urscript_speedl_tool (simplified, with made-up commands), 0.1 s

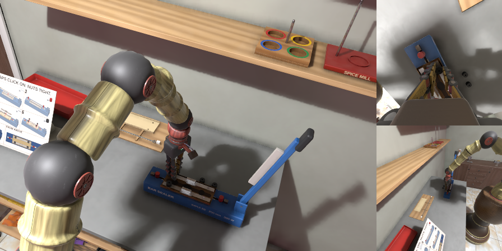R 39 982 796, 0 100 0, 71 0 71, 19. Base. Camera 1081, 6 68 73, 100 -9 0

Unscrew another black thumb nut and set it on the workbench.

speedl(in_tool([0.000, 0.000, 0.000, -0.01, 0.00, -2.18]), a=5)
rq_move(237)
set_base([0.000, 0.000, 0.00])
